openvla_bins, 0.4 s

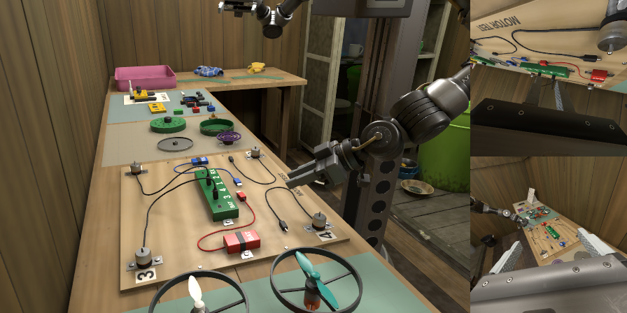R 4 -533 1195, -11 62 -77, -99 -10 6, 110. L 133 53 756, -79 40 46, -25 48 -84, 27. Base. Camera 449, 0 -91 -41

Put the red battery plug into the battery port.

128 128 128 128 128 128 255 98 133 140 101 198 150 62 128 128 128
